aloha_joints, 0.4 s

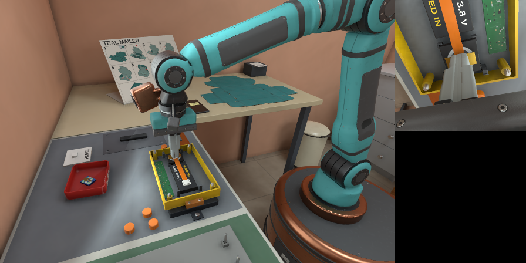R joints -36 13 96 0 71 88, 631 422 45, 0 0 -100, 78 63 0, 0. Base. Camera 414 875 395, 28 -83 -49, -94 -33 2
[-0.636, 0.225, 1.684, 0.002, 1.235, 1.528, 0.00, 0.000, 0.000, 0.000]

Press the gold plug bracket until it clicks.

[-0.604, 0.206, 1.663, 0.003, 1.278, 1.496, 0.00, 0.000, 0.000, 0.000]
